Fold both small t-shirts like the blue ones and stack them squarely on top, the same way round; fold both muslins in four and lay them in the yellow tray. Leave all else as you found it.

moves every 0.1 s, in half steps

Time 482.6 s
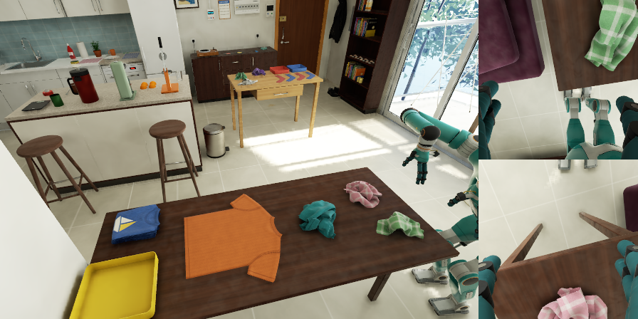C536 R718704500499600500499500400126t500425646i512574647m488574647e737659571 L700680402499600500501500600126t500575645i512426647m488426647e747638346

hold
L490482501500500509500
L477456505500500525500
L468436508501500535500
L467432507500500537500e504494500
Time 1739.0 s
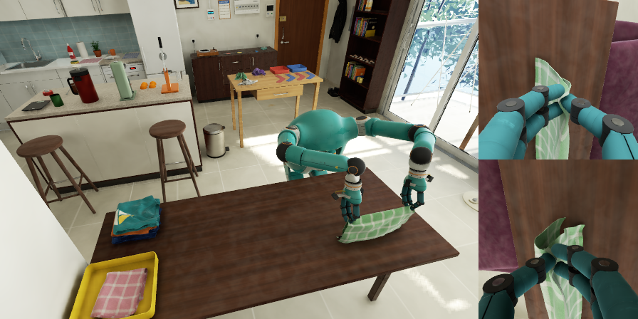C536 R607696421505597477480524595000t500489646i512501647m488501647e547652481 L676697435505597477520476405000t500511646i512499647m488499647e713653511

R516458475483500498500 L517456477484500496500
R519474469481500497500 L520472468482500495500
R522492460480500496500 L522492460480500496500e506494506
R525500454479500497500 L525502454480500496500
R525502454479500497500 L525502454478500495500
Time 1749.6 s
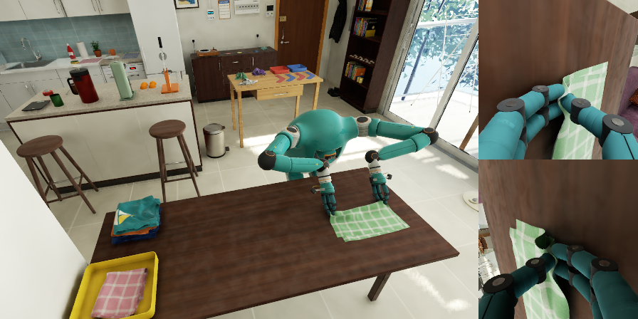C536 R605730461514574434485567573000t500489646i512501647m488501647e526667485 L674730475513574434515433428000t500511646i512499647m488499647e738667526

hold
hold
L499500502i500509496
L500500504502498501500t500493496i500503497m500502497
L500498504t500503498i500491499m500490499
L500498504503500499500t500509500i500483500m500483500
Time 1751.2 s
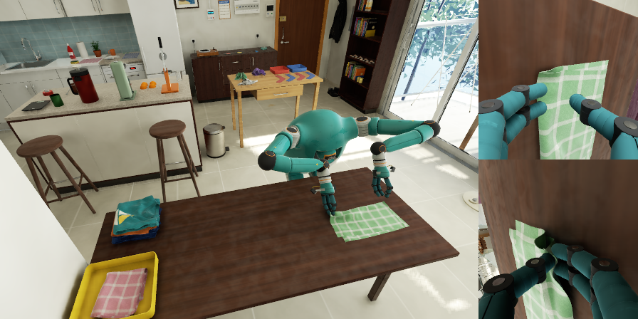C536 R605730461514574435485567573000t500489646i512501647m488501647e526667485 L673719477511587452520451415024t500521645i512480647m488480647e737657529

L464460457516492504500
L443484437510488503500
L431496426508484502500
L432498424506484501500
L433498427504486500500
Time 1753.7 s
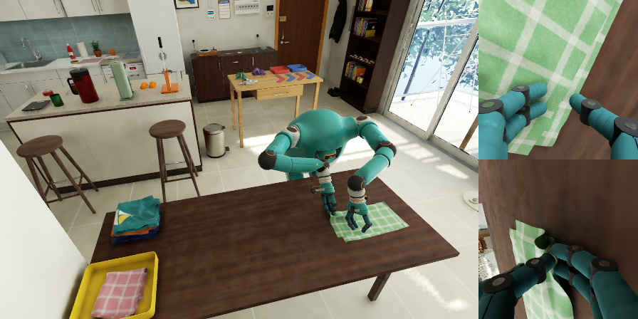C536 R605730461514574435485567573000t500489646i512501647m488501647e526666485 L627730434517595474553469421024t500521645i512480647m488480647e671669500

L500508500
L500506500
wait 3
L501502498
L503504499
L505504496
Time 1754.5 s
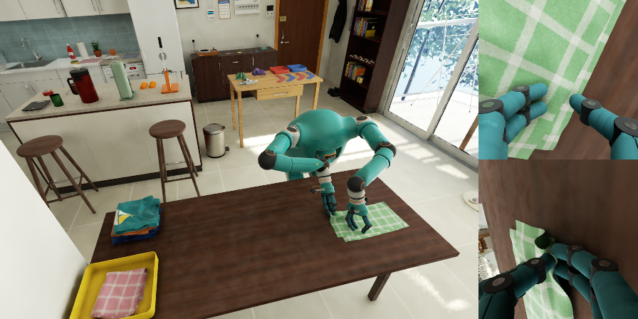C536 R605730461514574435485567573000t500489646i512501647m488501647e526666485 L627731434517595474553469421024t500521645i512480647m488480646e672670500

L507504492
L507504492
L507502492
L509502491
L508504490
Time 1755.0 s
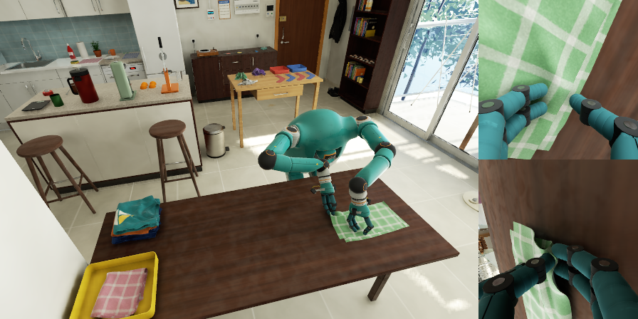C536 R605730461514574435485567573000t500489646i512501647m488501647e526666485 L628731432517595474553469421024t500521645i512480646m488480646e671670500

L506502494
hold
hold
Lm500500501
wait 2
L503504495m500499501
L506504489
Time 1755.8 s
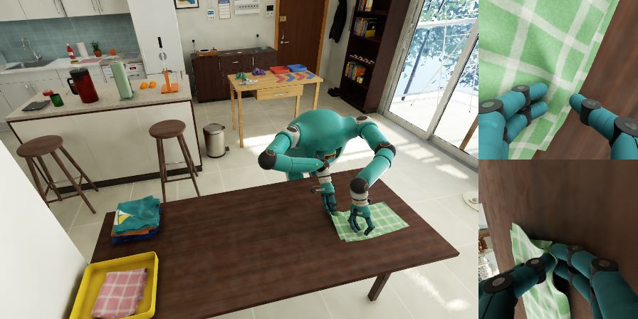C536 R605730461514574435485567573000t500489646i512501647m488501647e526666485 L629731431517595474553469421024t500521645i512480647m488481647e671670500

L507502488
L507504488
L506504489m500499500
L506504489
L507504492
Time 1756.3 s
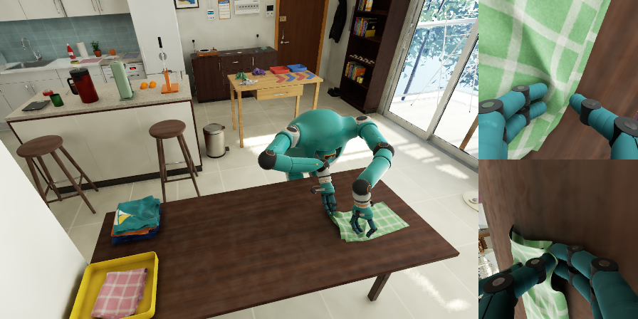C536 R605730461514574434485567573000t500489646i512501647m488501647e526666485 L630731428517595474553469421025t500521645i512480647m488479647e670671500

hold
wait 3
R499500502t500511495i500494496m500493496
Rt500503498i500504499m500503499
R499498502t500493499i500515500m500515500 Li500501500
R500498504t500490500i500518500m500518500
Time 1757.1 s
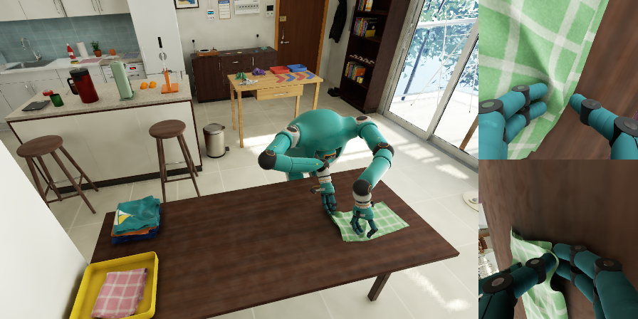C536 R605730461514574435485567573000t500489645i512505646m488505646e526666485 L631731428517595474553469421024t500521645i512480647m488480647e670671500

Rt500489500i500517500m500516500 Lm500500501
R501500503t500494500i500509500m500509500
R499500502t500498500
R499500502 Li500499500
R499502502 Lm500499500
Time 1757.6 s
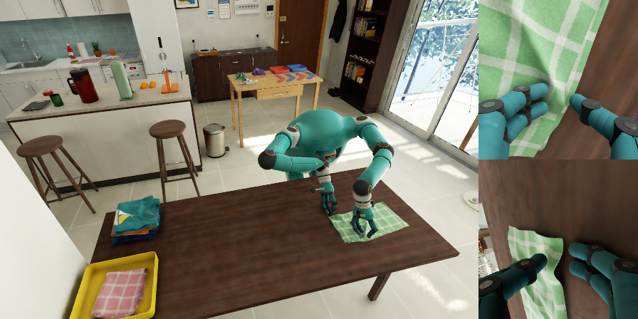C536 R605729462514574435485567573024t500479645i512520646m488520646e526666485 L631731428517595474553469421023t500521645i512481647m488481647e670671500

R501502503
Rm500501501 Lm500498500
R499500502
hold
Lm500498501
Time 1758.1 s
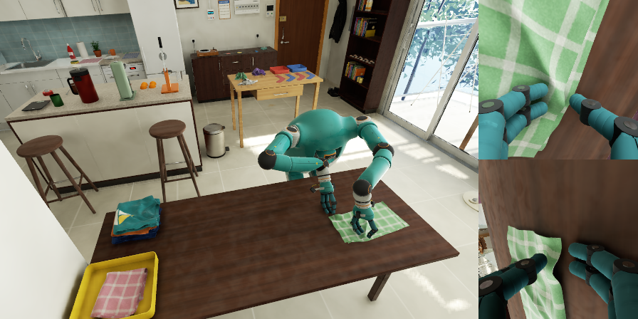C536 R605729462514574435485567573024t500479645i512520646m488520647e526666485 L631731428517595474553469421024t500521645i512480646m488481646e670671500

R500500500
R500494504506500501500
R499488511512500502500
R498484512512502502500
R498484512512502502500
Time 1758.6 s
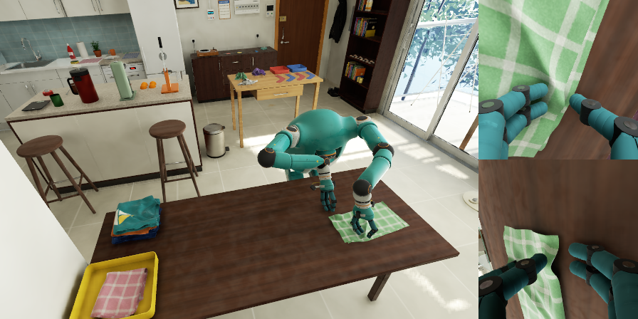C536 R604727465513579440484561578024t500479645i512520646m488520647e526663486 L631731428517595474553469421024t500521645i512480646m488481646e670671500

R500476512516504500500 Lm500497501
R504466509515508497500
R506462510515512497500m500500499
R507464508514512496500
R504478505509506496500
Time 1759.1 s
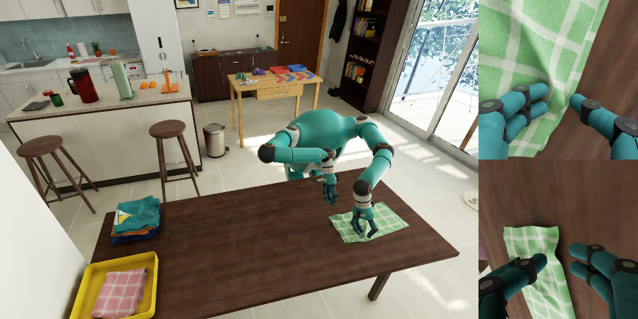C536 R605719468510586450492550586024t500479645i512520646m488520646e526658487 L631731428517595474553469421024t500521645i512480646m488480646e670671500

hold
R500500500
hold
R502500501500502500500 L500500500
R504494500505508498500 L500492500m500497501
R506488501512514495500 L501480503m500497501
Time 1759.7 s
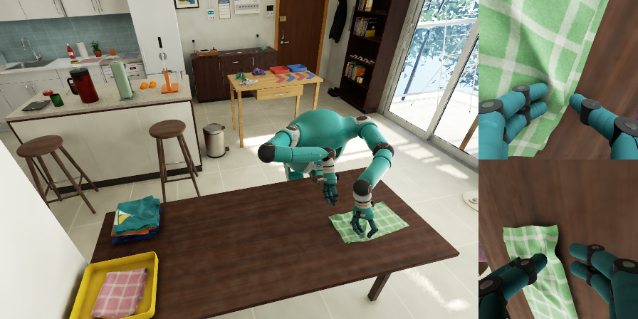C536 R605718468510587452495548587024t500479645i512520646m488520646e526657487 L631731428517595474553469421025t500521645i512480646m488479647e669671500

R508486502513516493500 L501472503m500499500
R508486502512516495500 L501474503m500501499
R506492501506510497500 L501486503m500502499
L500496500
hold
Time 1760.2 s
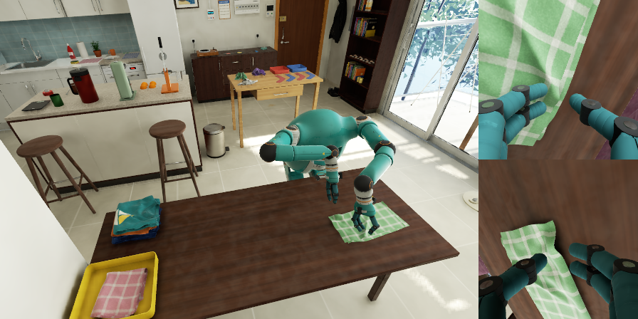C536 R607715469509590458506541591024t500479645i512520646m488520646e528656487 L631726428517595474553469421024t500521645i512480646m488479646e670668500

hold
hold
R500500500
R504498500503506499500t500491500i500509500m500509500 L502496501503508499500t500509500i500491500m500492500
R514492499509518496500t500483500i500517500m500517500 L507486504505522498500t500517500i500483500m500484500
R523488499513524493500e528490490 L511480504508530498500
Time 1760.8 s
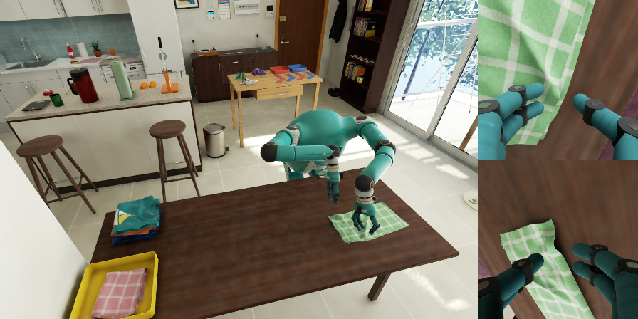C536 R608715469508592461512538592038t500472646i512527647m488527646e530656486 L632725429516595475547470417038t500528646i512473647m488473647e672667500

R525488500513526493500m500510500e530488491 L511480504510532499500
R523490499513528493500 L509480505511534497500
R523488499513528493500 L509478505511534497500m500498500
R523488499513528493500 L509480505510534499500
R523490499513528493500 L511482506510532499500
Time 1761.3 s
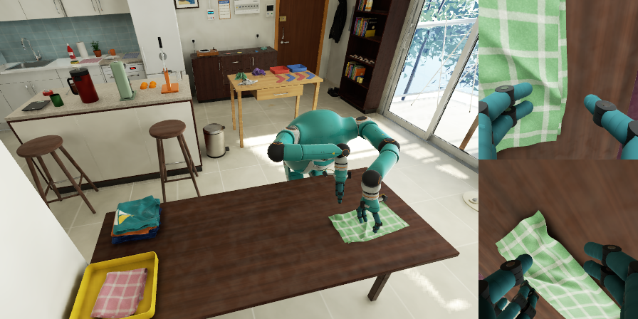C536 R615712469505596471537526589057t500462645i512537646m488537646e538654483 L634719430511597480518478404057t500538645i512463647m488464646e675665500

R523490499513528493500 L511480504511532497500
R525490500513526493500 L510480503511534497500
R524492497513526493500 L509484505508534498500
R521496495509524496500 L511488504505532498500
R521498495505522498500 L511492504504532500500
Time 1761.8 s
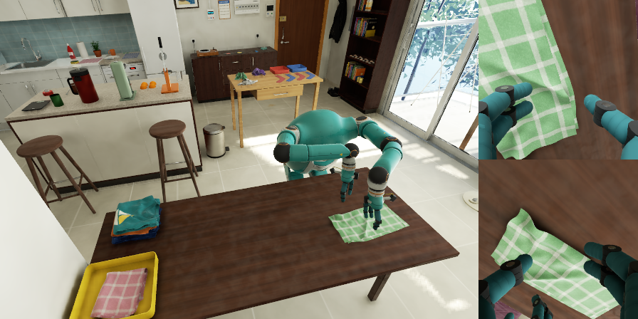C536 R621710469504598481559513580057t500462645i512537646m488537646e544654481 L637714431508598484487485402058t500538645i512463647m488463646e677663500

R521498495505522498500 L511494506507534499500
R521500495505522498500e525494496 L511494506507534499500
R519500494505522498500e524492497 L510494503504532500500
R521500495505520498500 L511494504504532500500
R521500495506520497500 L511494504505532498500
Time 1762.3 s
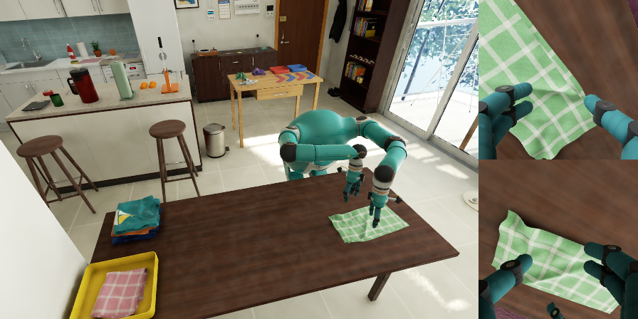C536 R626709467501599486574508567057t500462645i512537646m488537646e551653480 L640713433504599488457490410058t500538645i512463647m488463646e681663500

R521498495506522497500 L511492504505534498500
R519498494505522498500 L511492506507534499500
R521500495505522498500 L511494506507532499500
R521500495505522498500 L511494504504532500500
R521500495505520498500 L511494504504532500500
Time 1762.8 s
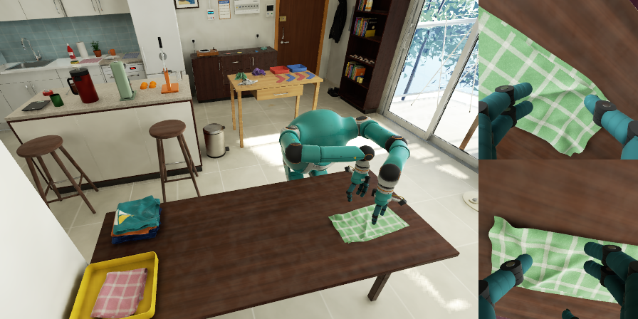C536 R632709466501600492586503550057t500462645i512537646m488537646e557654479 L643711434502600492432495427058t500538645i512463647m488463646e683662501

R520498493505520498500 L511494504505534498500
R519500494505520498500 L509496505505532498500
R516502495504518500500 L507498504504530500500
R516506495503514499500 L507502504504528500500
R516506493503514499500 L507504504504528500500
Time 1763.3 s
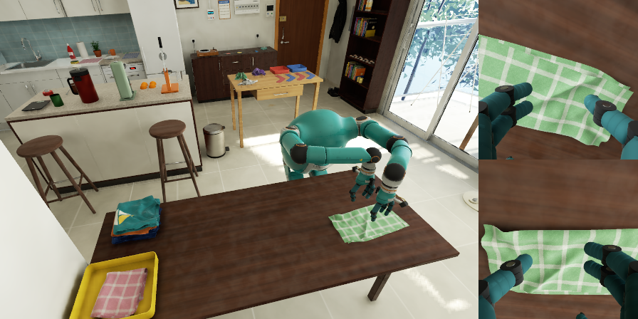C536 R637709465501600496594501535057t500462645i512537646m488537646e563654478 L645710435501600496414498450058t500538645i512463647m488463646e684662501

R516506493503514499500 L505504503504530500500
R515504494504514500500 L506502501503530499500
R515504494504514500500e522496501 L505502503503528499500
R515506494502514501500 L507502504504528500500
R512502495500510500500 L505502503504522502500
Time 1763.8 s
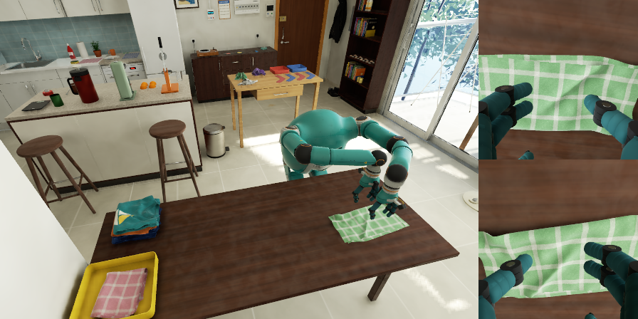C536 R641711463500600499597500522057t500462645i512537646m488537646e568655479 L647711436500600499403500475058t500538645i512463647m488463646e684663501

R506502497 L502502501502510501500
hold
R500500500500500500500
hold
R498508499500498500500 L500510500
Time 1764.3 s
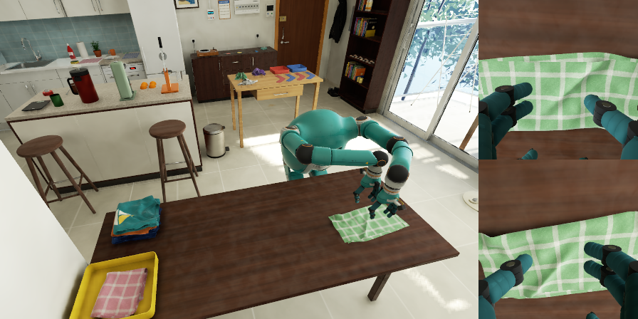C536 R642711463500600500598500521057t500462645i512537646m488537646e569655479 L647711436500600500402500479058t500538645i512463647m488463646e684663500

R493526496500494500500 L498526499500496500500
R488540493500492500500 L496540498500492500500
R485544494500492500500 L495544497500490500500
R487542495500490500500 L496544498500490500500
R489542494500490500500 L496542498498490499500
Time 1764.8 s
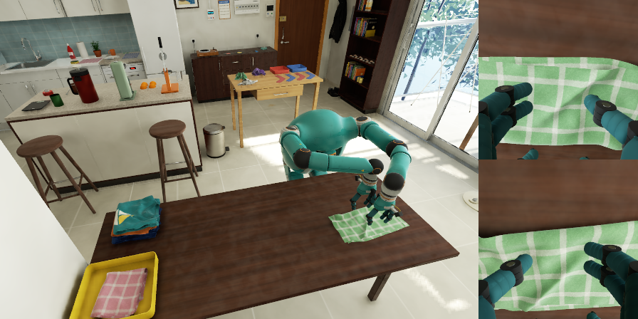C536 R639721462500600500596500528057t500462645i512537646m488537646e566660477 L646722436500600500404500472058t500538645i512463647m488463646e685668500

R491538495500492500500 L497538496500492500500
R495532497 L498530499500496500500
R498526499 L500526500
R500526500 L502526501
R500520500e501502498 L500520500
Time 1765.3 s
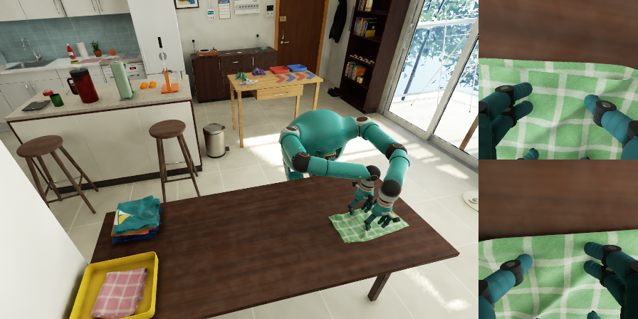C536 R638730461500600500595500531057t500462645i512537646m488537646e565665476 L646730435500600500405500469058t500538645i512463647m488463646e685672499

hold
L500502500
hold
hold
R500502500 L500500500
L500502500
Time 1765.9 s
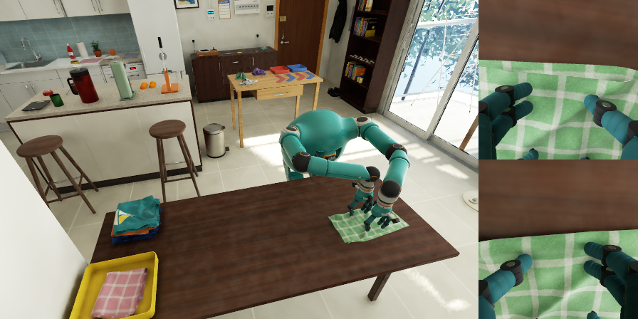C536 R638730461500600500595500531057t500462645i512537646m488537646e565665476 L646730435500600500405500469058t500538645i512463647m488463646e685673499

R502506501500502500500 L500506500500502500500
R502508501500504500500 L498508499500504500500
R502508501500504500500 L498510499500504500500
R502508501 L498510499
R502508501500502500500 L497510501500502500500
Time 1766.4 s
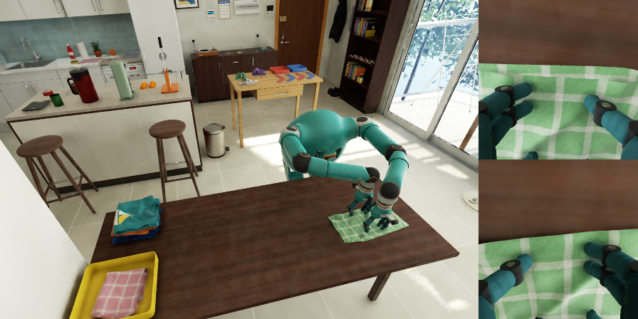C536 R639732461500600500596500528057t500462645i512536646m488536646e566665476 L646732435500600500404500472058t500538645i512463646m488463646e685674499

R500510500
R500510500502502501500 L500506500500502500500
Ri500502501m500502501
Ri500503501
hold
Ri500503501
R498508499i500504501m500503501 L498508499
Ri500504502 Li500501501
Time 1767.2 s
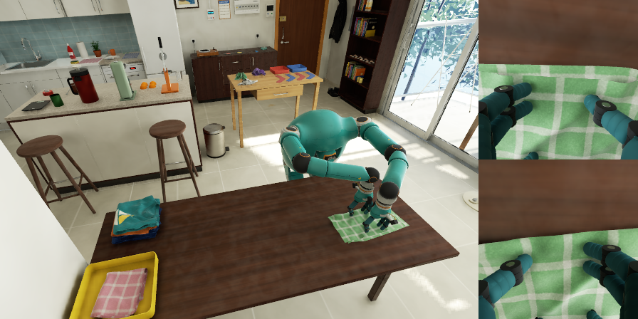C536 R639732461501600500596499527057t500462645i512536646m488536646e566666476 L645733435501600499404500473058t500538645i512463646m488463646e685674499

R500508500
Rm500503501
Ri500504501
hold
Ri500505501 Lm500500501
Rt500505500i500496500m500495500 Lt500495500i500505500m500505500
Ri500495500
Rt500505500i500495500m500495500 Lt500495500
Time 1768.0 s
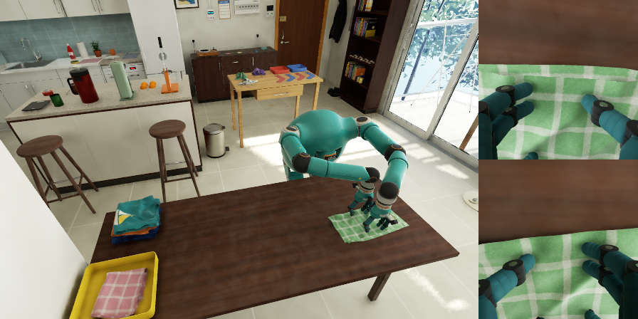C536 R639732461501600500596499527051t500466645i512533647m488535647e566666476 L646732435501600499404501473052t500534645i512464646m488465646e685674499

Rt500505500i500495500m500495500 Lt500495500i500505500m500505500
Rt500505500i500495500m500495500 Lt500495500i500505500m500505500
Rt500505500i500495500m500495500 L500508500t500495500
Rt500505500i500495500m500495500 Lt500495500i500505500m500505500
Rt500505500i500495500m500495500 Lt500495500m500505500
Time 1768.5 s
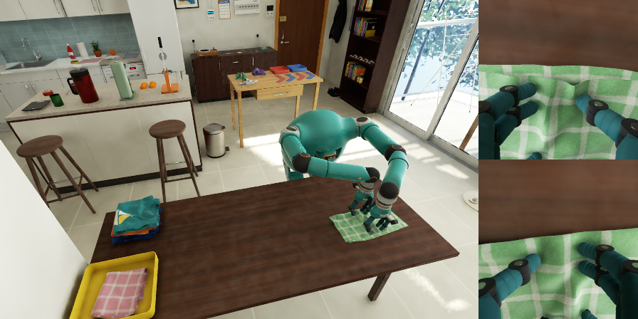C536 R639732461501600500596499527040t500472646i512529647m488530647e566666476 L646732435501600499404500473042t500528645i512469646m488470646e685674499

Rt500505500i500495500m500495500 Lt500495500i500505500m500505500
Rt500505500i500495500m500495500 Lt500495500m500505500
Rt500505500i500495500m500495500 Lt500495500i500504500m500505500
Rt500505500i500495500m500495500 Lt500495500i500504500m500505500
Rt500505500i500495500m500495500 Lt500495500i500504500m500505500
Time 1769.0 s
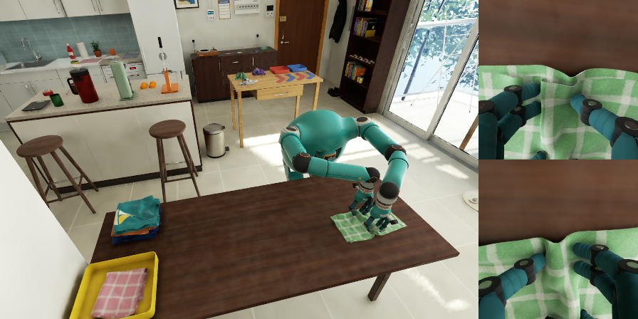C536 R639732461501600500596499527029t500478646i512523646m488524647e566666476 L645732435500600499404500473030t500522645i512473646m488476646e685674499

Rt500505500i500495500m500495500 Lt500495500i500504500
Rt500505500i500496500m500495500 L500508500502500501500t500495500i500504500m500504500
Rt500505500i500496500m500495500 Lt500495500i500504500m500504500
Rt500505500i500496500m500495500 Lt500495500m500504500
Rt500505500i500496500m500495500 Lt500495500i500504500m500504500
